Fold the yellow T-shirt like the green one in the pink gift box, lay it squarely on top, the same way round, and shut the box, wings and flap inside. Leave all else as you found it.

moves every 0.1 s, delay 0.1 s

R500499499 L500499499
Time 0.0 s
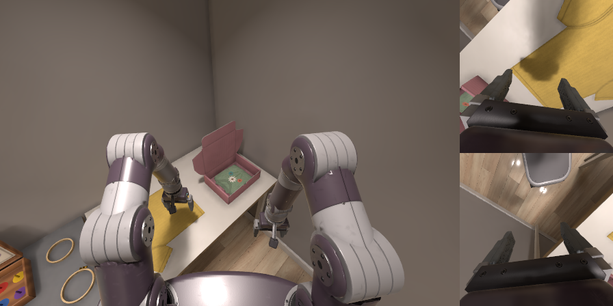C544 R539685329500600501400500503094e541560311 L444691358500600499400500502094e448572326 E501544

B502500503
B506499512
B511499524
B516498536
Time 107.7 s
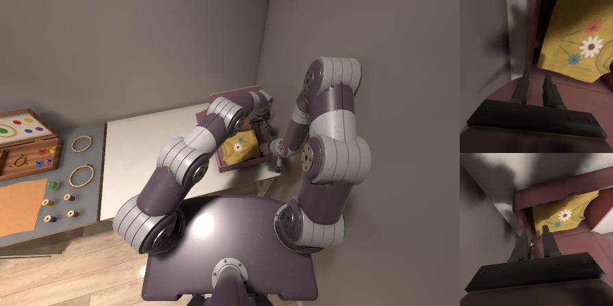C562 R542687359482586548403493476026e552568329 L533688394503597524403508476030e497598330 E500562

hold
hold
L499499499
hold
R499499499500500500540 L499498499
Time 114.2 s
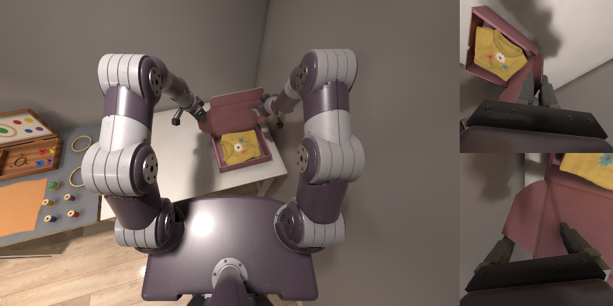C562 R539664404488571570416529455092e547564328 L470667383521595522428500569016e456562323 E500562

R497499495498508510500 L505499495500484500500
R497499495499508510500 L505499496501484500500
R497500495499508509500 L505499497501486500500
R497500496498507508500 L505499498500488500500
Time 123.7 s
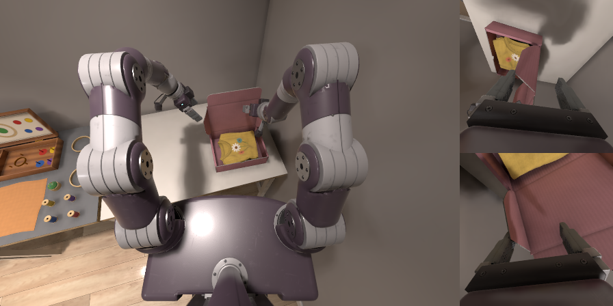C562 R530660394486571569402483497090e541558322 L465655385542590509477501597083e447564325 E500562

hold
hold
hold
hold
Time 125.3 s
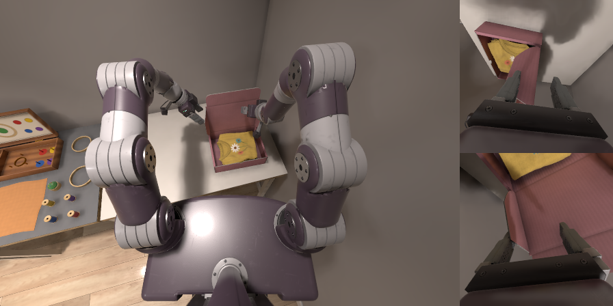C562 R527661393486571569401485496090e540558322 L470666387547588508481501598062e447571330 E500562

R497500497 L514500503501500499500
R498500497 L513500502
R499501495501500500500 L509500498
R500501493 L505500494
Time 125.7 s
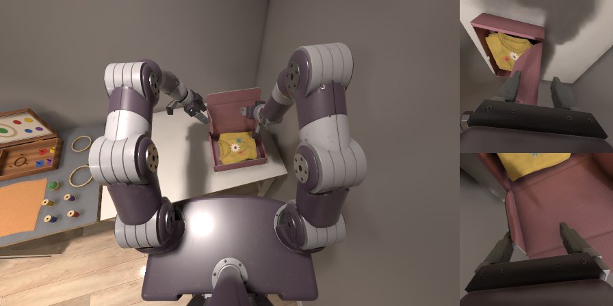C562 R527661392487570570401486495091e539558321 L474667388547588509481501598062e450572330 E500562

R501502491502500501500 L502501491
R502502489503500501500 L502502490500501500500
R502504488503500501500 L502503489
R502505487503500501500 L503503489500501499500
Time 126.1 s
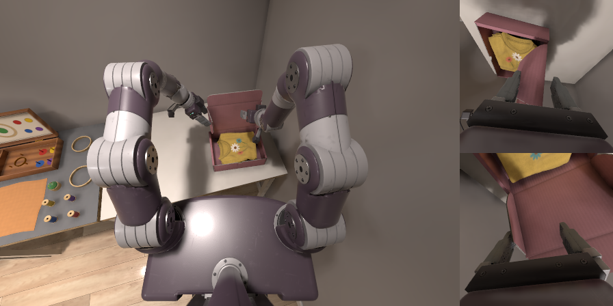C562 R527662388486568572401485495090e539559321 L475668385548588508482501598062e450571329 E500562

R502505487504500501500 L503504488500502499500
R503505486504500501500 L503505488500503500500
R503506486504500501500 L504506487500504500500
R502507487504500501500 L504506487500504500500
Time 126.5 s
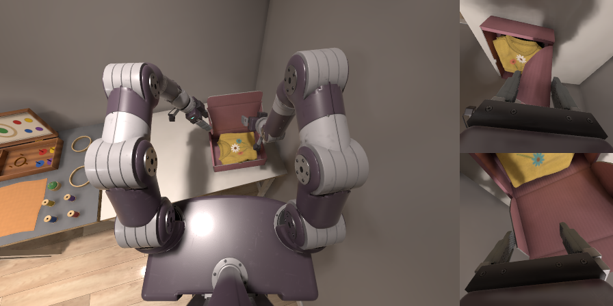C562 R528665383485563576401485494090e539561323 L476670380548587506486500599063e451571328 E500562

R502507487504500501500 L504507488500504499500
R502507487504500501500e500506503 L504508488500504499500e501501504
R502508488504500501500 L504507489500504500500
R502508490504500501500 L504507489500504500500
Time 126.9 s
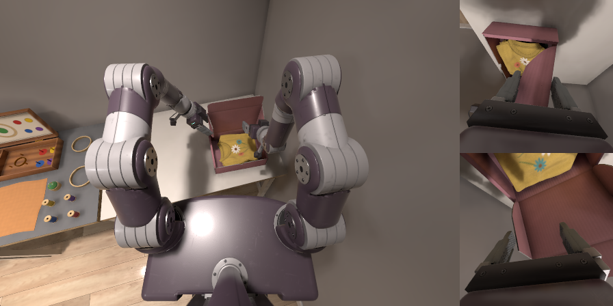C562 R529669378485559580402484493090e539566325 L478673376549587504492500600063e451571329 E500562

R502507490504500501500 L504507490500504500500
R501506491503500501500 L503507491500504500500
R501505492502500501500 L502506492499503500500
R501505494502500501500 L502505494499502500500
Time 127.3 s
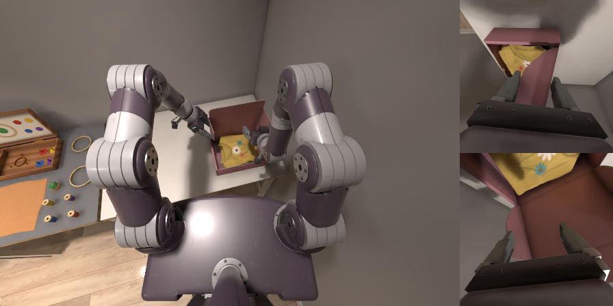C562 R530672374484555582402483493090e538571327 L479676372550587501497500600063e451572329 E500562

L502503496
L501501498500501500500
hold
hold
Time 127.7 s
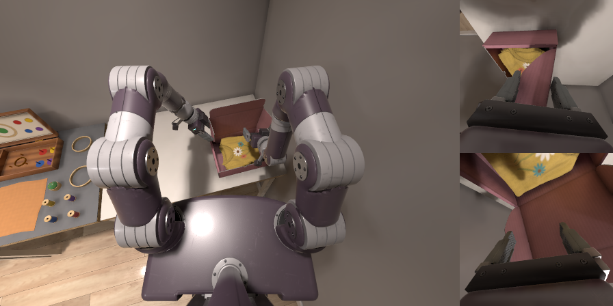C562 R530673374484554583402483493090e538573328 L479677372550587500498500600063e451573329 E500562

hold
hold
hold
hold
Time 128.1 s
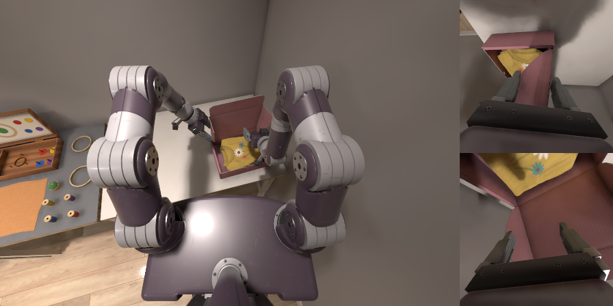C562 R530673374484554583402483493090e539573328 L479677372550587500498501600063e452573329 E500562

hold
R495500500500498498504 L500497501500499500500
R489501502500496495500 L499496503500498500500
R484502504500494493500 L498495505500497500500
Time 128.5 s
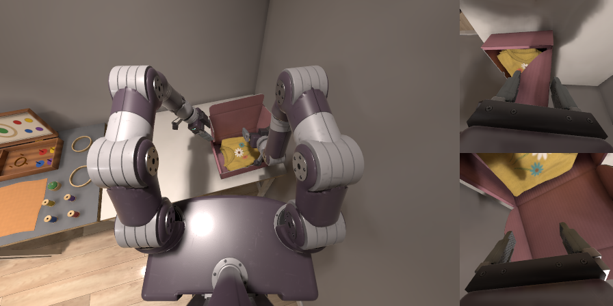C562 R527673374484554582402486490090e536573328 L479677372550587501497501600062e451573329 E500562

R482503506499494492500 L498495506500497500500
R481504507499493491500 L498494507500497500500
R480504508499493492500 L498493507500497500500
R480504509498494493500 L498492508500496500500
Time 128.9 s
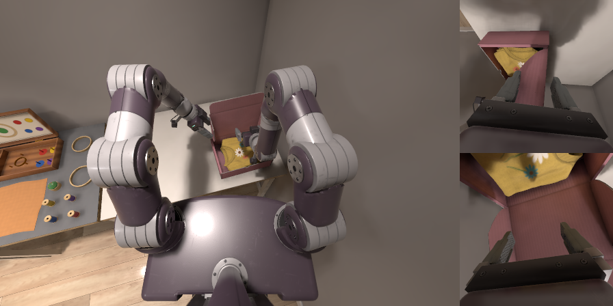C562 R519675378483558580402498480094e530573327 L478674376550587503493501600062e451572329 E500562

R480504511497495495500 L498492509501496500500
R482504512496497497500 L498493509501496501500
R485503513496499499500 L499492509500496501500
R489503515497500500500 L499492509500495500500
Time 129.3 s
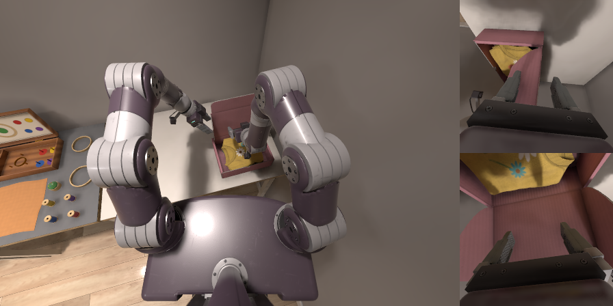C562 R512677383482563576403501476094e526573327 L477671380549587506487500599062e451571329 E500562

R492503516497501501500 L499492509500495500500
R495501516 L499493508500496500500
R497500515 L499493508500497500500
R499498515 L499493507500497500500
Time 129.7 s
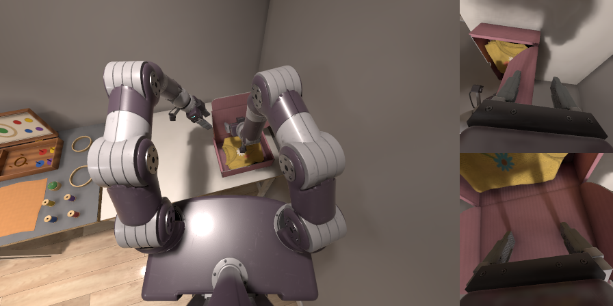C562 R509678391482564574403500477094e525574329 L476669384548587509481501598062e451570329 E500562

R500499514 L500494506500497500500
R501498513 L500495505500497500500
R501498509 L500495504
R503496500 L500497502501499500500
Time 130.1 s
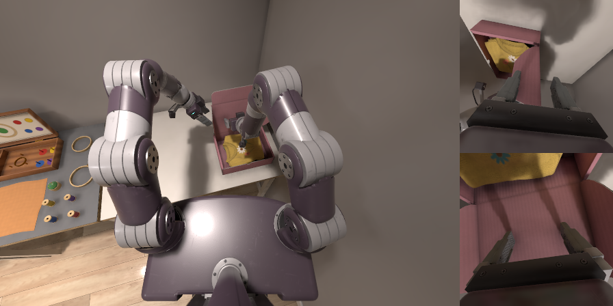C562 R509678396482565574403500477094e526575330 L476667386548587510477501597062e451570329 E500562

R505493491499500499500
R507491484
R509490482498500500500
R512489482498500500500
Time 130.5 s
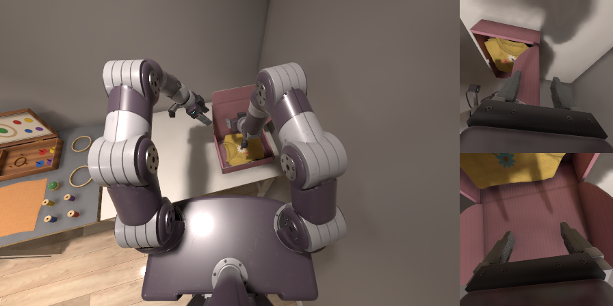C562 R511675391482566573403500477094e528571327 L476667387548587511477500597062e451570329 E500562

R514488483498500499500
R518488485497500499500
R521487487
R523486490498500500500
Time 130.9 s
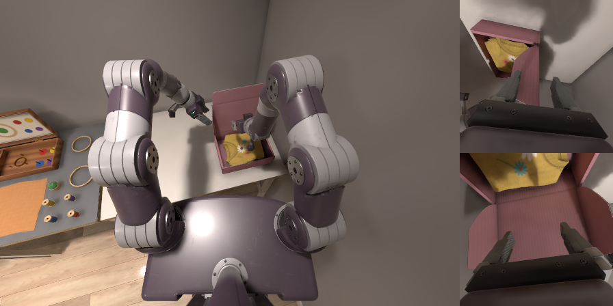C562 R519669385483568571403500476094e533564323 L476667387548587511477500597062e451570329 E500562

R525486493497500499500
R526485497497500499500
R526485499498500499500
R524484502498500499500
